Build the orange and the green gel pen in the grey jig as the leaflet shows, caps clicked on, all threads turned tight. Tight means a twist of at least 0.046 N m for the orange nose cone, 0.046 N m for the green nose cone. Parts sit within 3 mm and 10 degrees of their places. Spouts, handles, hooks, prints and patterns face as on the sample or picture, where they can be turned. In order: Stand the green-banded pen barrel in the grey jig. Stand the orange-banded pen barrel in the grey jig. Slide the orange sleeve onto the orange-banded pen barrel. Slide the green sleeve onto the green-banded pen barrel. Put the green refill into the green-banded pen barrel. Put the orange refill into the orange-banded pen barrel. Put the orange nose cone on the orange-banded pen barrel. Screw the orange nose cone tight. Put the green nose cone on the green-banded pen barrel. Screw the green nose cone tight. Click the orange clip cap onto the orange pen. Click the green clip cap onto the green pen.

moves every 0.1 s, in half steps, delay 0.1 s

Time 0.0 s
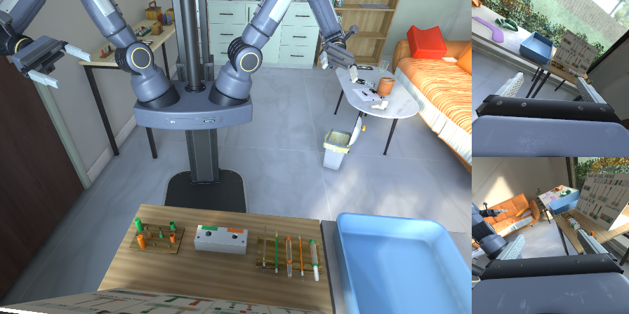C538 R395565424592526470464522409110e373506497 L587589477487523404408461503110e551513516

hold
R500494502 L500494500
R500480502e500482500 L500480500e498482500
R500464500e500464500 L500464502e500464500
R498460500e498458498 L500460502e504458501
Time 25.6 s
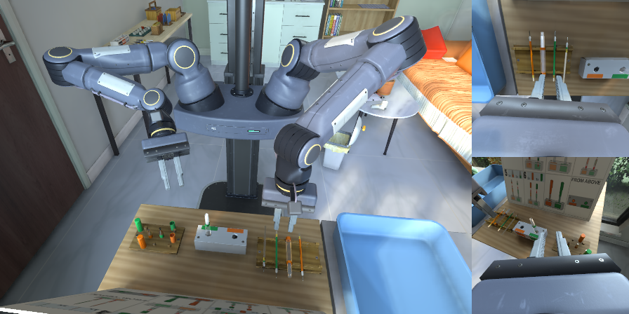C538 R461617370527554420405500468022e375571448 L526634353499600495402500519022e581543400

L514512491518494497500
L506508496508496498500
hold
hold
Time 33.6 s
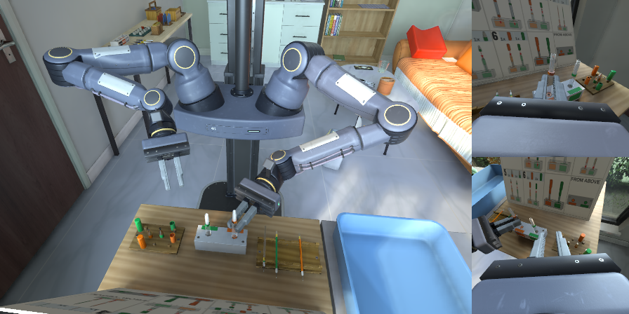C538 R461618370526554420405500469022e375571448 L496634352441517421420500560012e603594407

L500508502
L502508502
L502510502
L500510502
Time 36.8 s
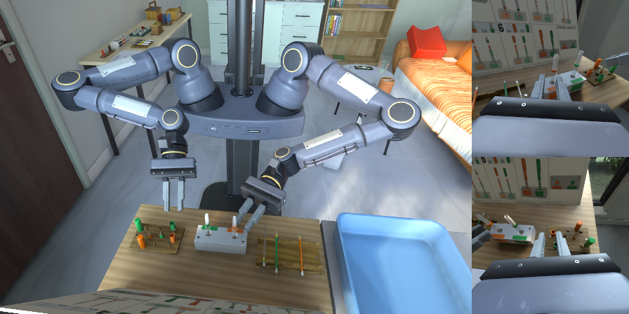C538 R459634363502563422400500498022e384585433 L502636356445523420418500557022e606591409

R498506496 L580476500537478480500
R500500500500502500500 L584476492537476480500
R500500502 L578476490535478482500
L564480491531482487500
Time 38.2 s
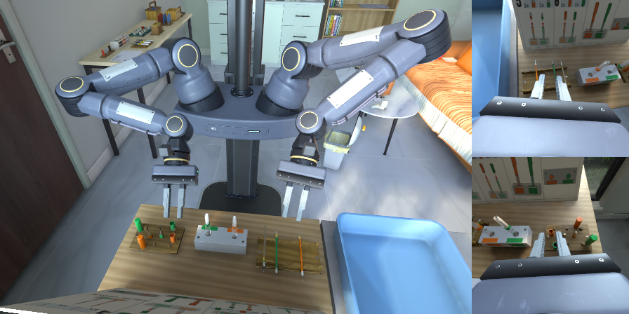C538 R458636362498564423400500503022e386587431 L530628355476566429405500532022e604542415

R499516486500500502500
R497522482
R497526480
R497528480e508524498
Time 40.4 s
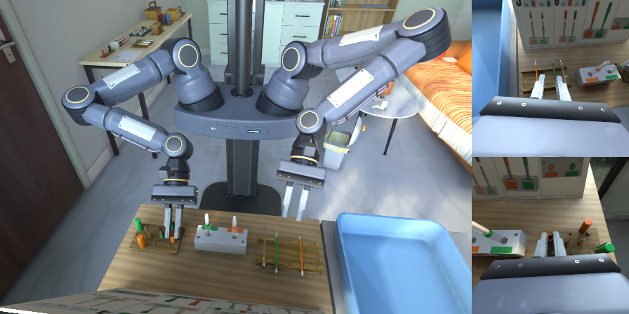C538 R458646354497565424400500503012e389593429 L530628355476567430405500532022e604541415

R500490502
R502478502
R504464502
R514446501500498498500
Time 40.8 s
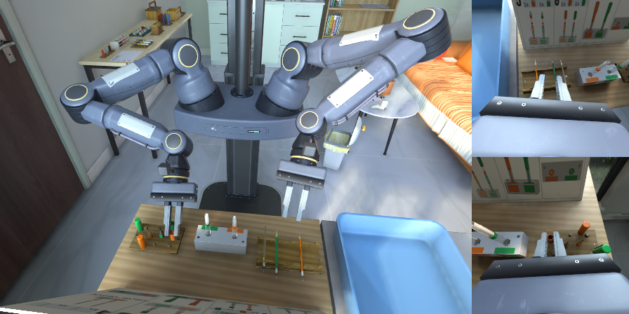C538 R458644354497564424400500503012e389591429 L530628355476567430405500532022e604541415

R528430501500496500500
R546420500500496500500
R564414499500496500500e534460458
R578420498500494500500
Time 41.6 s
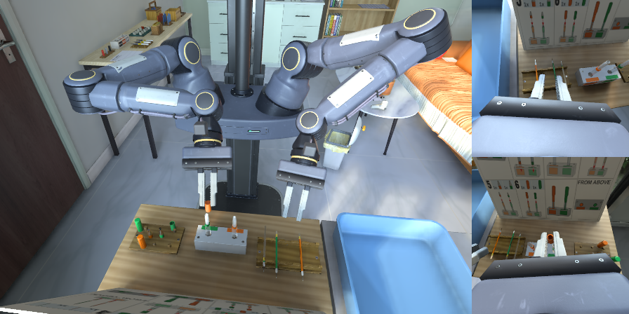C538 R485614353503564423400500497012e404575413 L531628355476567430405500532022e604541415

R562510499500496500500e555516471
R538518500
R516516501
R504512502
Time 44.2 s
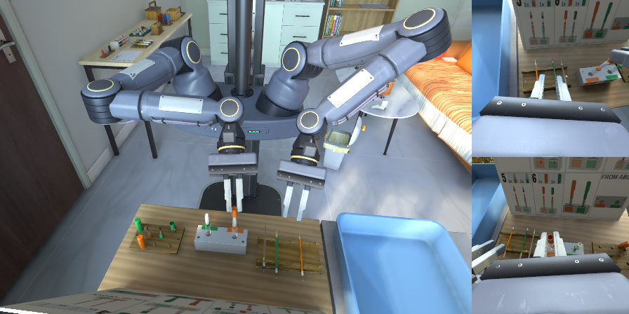C538 R497620352504564424400500494012e417578406 L531628355476567430405500532022e604541415

R498510502
R498510502
R498512502
R498514502
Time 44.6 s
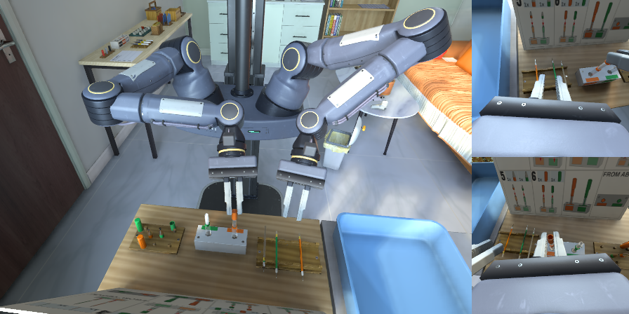C538 R497621352504564423400500494012e417579406 L531628355476567430405500532022e604541415

R498516502
R498518502
R498518502
R500518502
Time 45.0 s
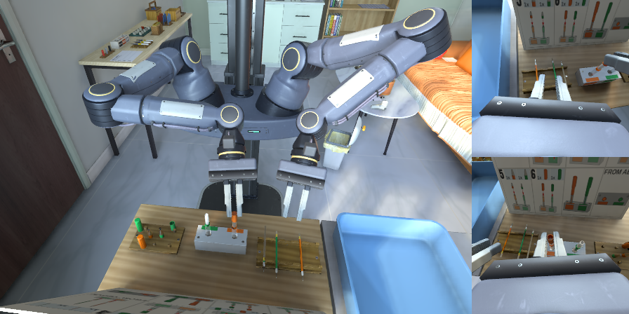C538 R497624352504563423400500494012e417580406 L531628355476567430405500532022e604541415

R500518502
R498516502
R498516502
R498518504
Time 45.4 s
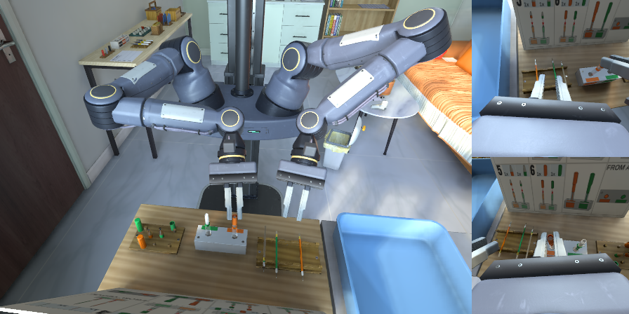C538 R497626352504564423400500494012e417582406 L531628355476567430405500532022e604541415

R498518504
R498518502
R500518502
R500516502
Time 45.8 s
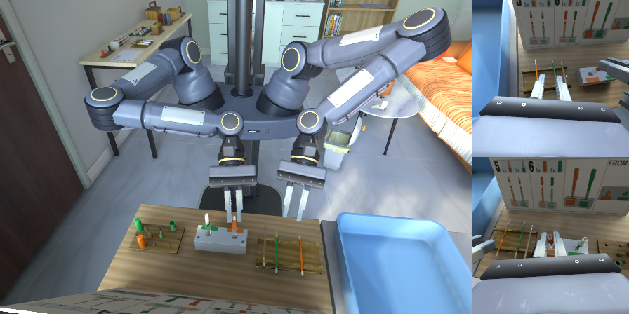C538 R497628352504564423400500494012e417583407 L531628355476567430405500532022e604541415

R498518502
hold
R500500500500500500500
R498500502502500500500
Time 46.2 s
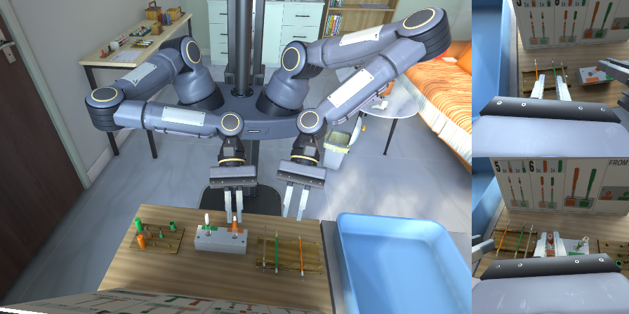C538 R497629352505563422400500494012e417583407 L531628355476567430405500532022e604541415

hold
hold
R500500502
hold
R500500502502500500510
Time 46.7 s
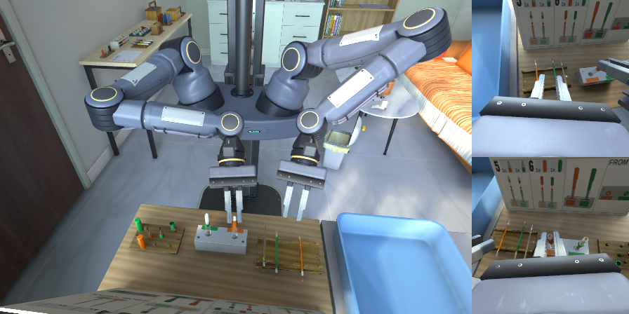C538 R497629352505563423400500494012e417583407 L531628355476567430405500532022e604541415

hold
hold
R498500502
hold
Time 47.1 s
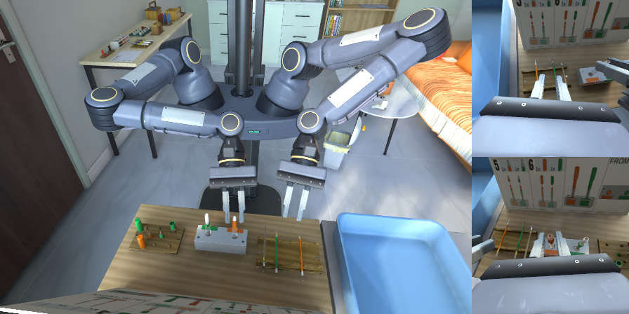C538 R497629352505564423400500494022e417583406 L531628355476567430405500532022e604541415

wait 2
R500496506
R498492508
R499486514
R495482520
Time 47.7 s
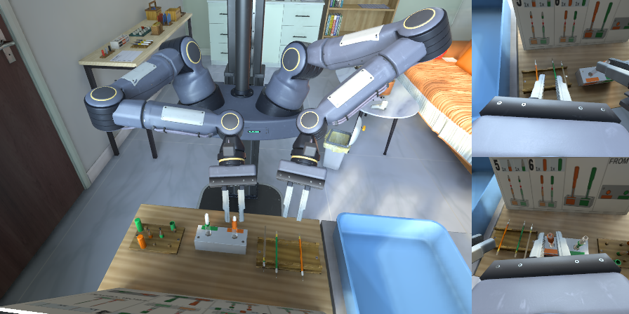C538 R497628353505564423400500494022e417583407 L531628355476567430405500532022e604541415

R483476531500498500500
R464476540
R442484547500496500500
R422494552500494500500e414494554
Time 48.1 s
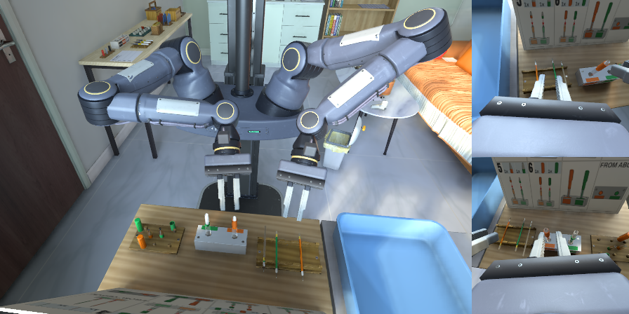C538 R493624359505564423400500493022e412579409 L531628355476567430405500532022e604541415

R406506548500496500500e403502571
R398518541500496500500
R401532533500494500500
R407538524500494500500
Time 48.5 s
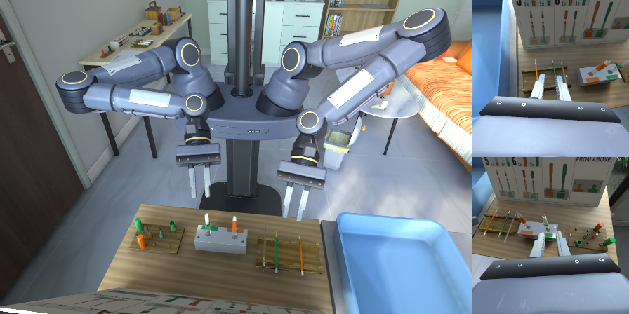C538 R476624368508564424401500490022e392579424 L531628355476567430405500532022e604541415

R422542512500496500500
R446540502500496500500
R470528497
R488516497
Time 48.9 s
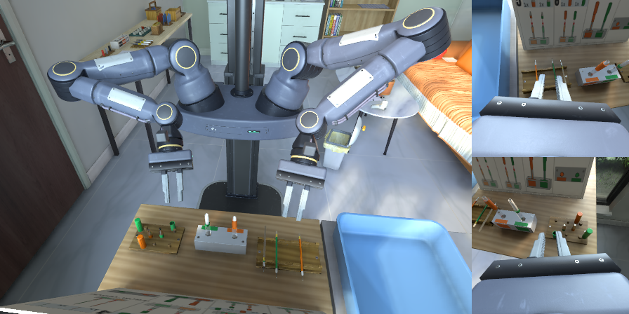C538 R457634372511564424401500485022e378580442 L530628355476567430405500532022e604541415

hold
R500502500
hold
hold
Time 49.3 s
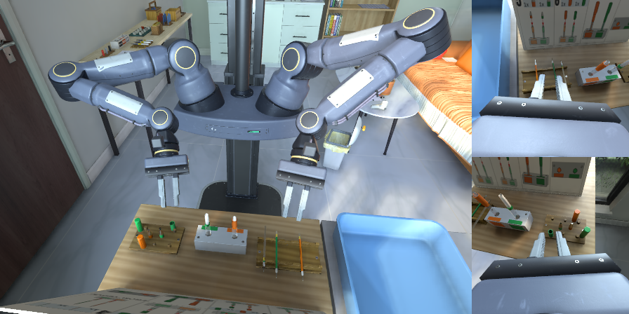C538 R455636371511564424401500485022e377581443 L530628355476567430405500532022e604541415

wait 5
R502502498
R502508494
R503516488
R503524482500500502500
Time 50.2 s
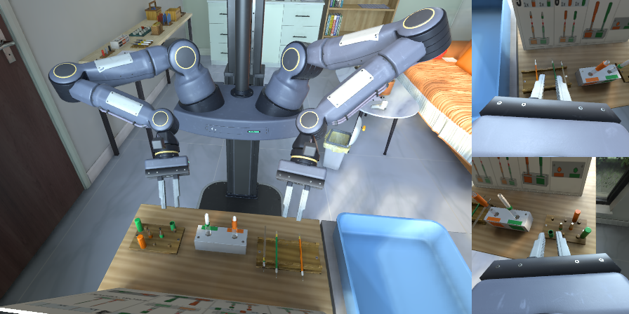C538 R455637370511564424401500485022e378582443 L530628355476567430405500532022e604541415

R503528480
R503528480
R503522484e510528494
R501518488e508522496
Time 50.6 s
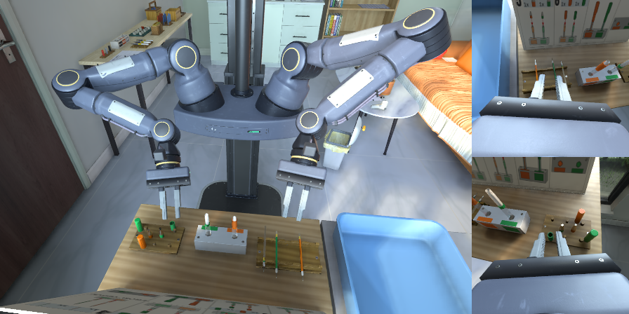C538 R456643366511564424401499485022e380586440 L530628355476567430405500532022e604541415

R502512492
R502506496
hold
hold
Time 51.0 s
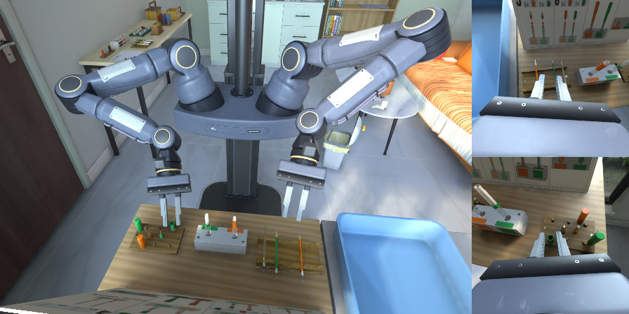C538 R456646363511564424401499485022e381589439 L530628355476567430405500532022e604541415

hold
R500498502500500500487
hold
hold
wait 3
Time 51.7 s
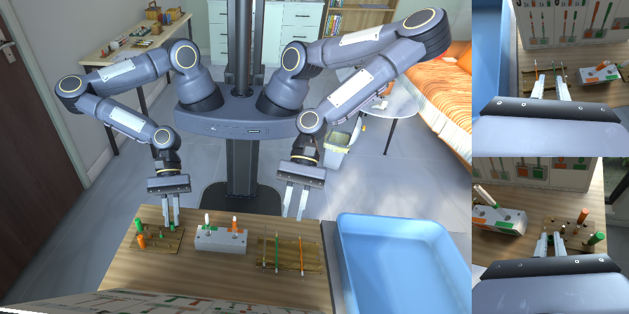C538 R456646363511564424401499485013e381589439 L530628355476567430405500532022e604541415

hold
R500498502500500500496
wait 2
R500496502
R500490502
R502480500
R504470500
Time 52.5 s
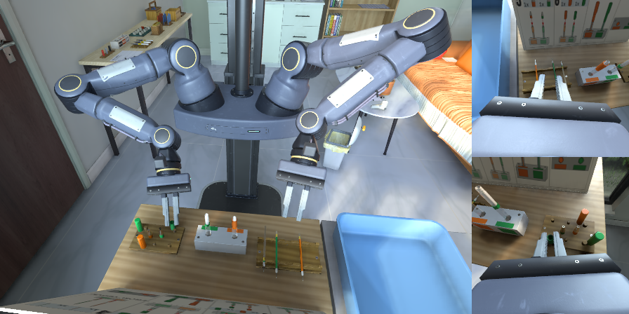C538 R456645364511565424401500485012e381588439 L530628355476567430405500532022e604541415

R512454497500500498500
R526440493
R541428486
R553422482
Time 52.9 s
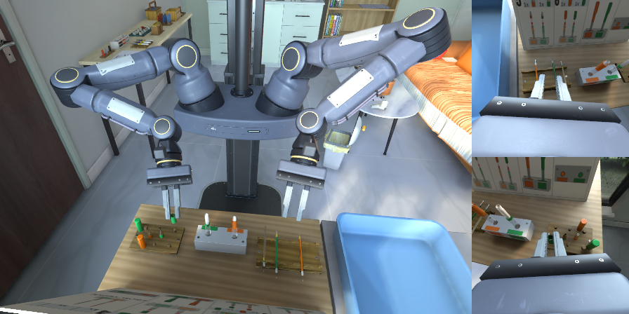C538 R459636362512564424401501485012e382581436 L530628355476567430405500532022e604541415

R563426479
R567436477e551468444
R563454479e552482450
R551476484e544496460
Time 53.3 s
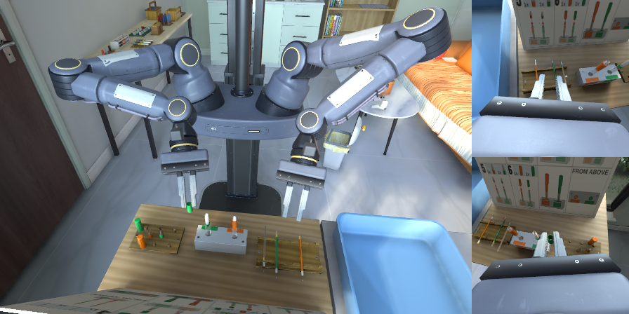C538 R472620357511565425401500485012e392571424 L530628355476567430405500532022e604541415

R536488488
R518498495
R508506500
R502506500
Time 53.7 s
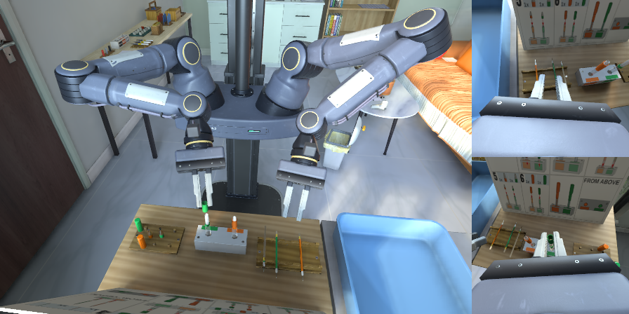C538 R481617354511565425401500485012e399570418 L531628355476567430405500532022e604541415

R498504502
R498504502
hold
hold
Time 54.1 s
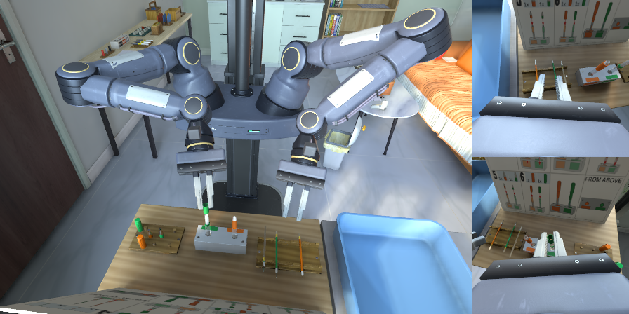C538 R481619354512564424401500485012e399571417 L531628355476567430405500532022e604541415

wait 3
R500500502
R500502502
R500506500
R498508500
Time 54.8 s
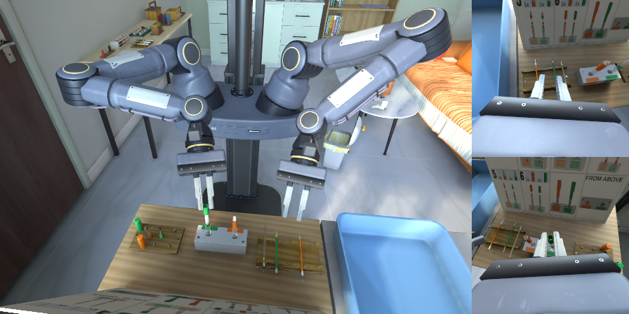C538 R481619354512564424401500485012e399572417 L531628355476567430405500532022e604541415

R498510500
R500510502
R500510502
R498512502
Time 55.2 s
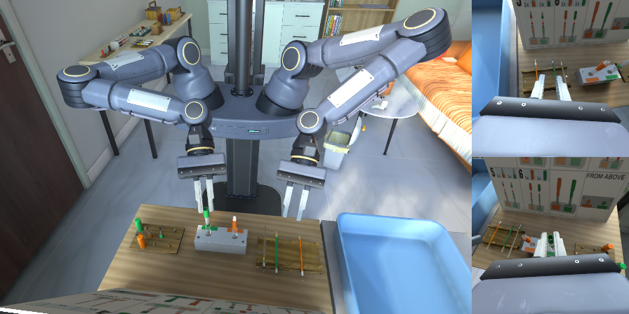C538 R481621354512564424401500485012e399573417 L531628355476567430405500532022e604541415

R498514502
R498516502
R500518502
R500516502
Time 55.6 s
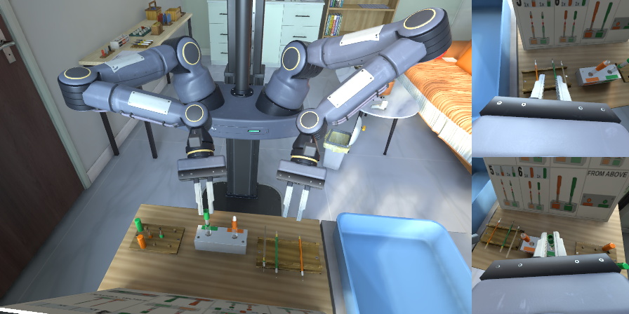C538 R481624354512564424401500485012e399575417 L531628355476567430405500532022e604541415

R498516502
R498516502
R500516502
R500518504
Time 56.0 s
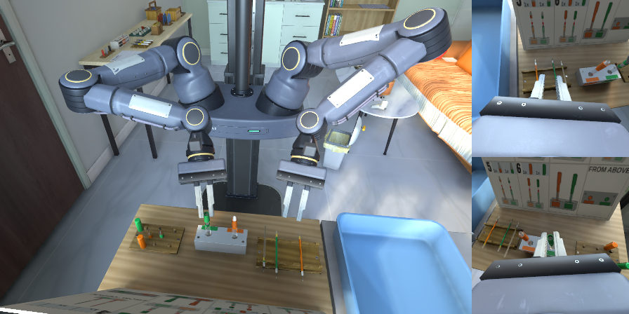C538 R481626354512564424401500485012e399576417 L531628355476567430405500532022e604541415

R498518504
R498516502
R500516502
R500516502
